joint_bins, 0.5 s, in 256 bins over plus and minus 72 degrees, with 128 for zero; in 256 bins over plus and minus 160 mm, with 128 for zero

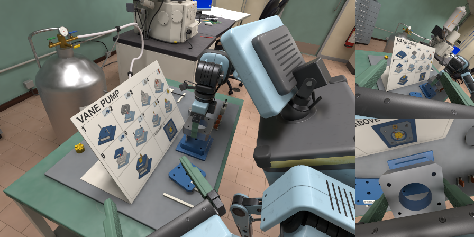R joints 141 15 -80 104 -71 99 92, 417 -7 114, -1 0 -100, 0 -100 0, 100. L joints 46 70 53 115 -59 78 10, 390 417 330, 71 -68 -16, -62 -72 32, 110. Torso joints 281. Base. Camera 312 562 588, 25 -74 -62, -92 -38 9

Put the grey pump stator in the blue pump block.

126 128 126 129 126 127 129 208 128 128 128 128 128 128 128 255 128 128 128 128
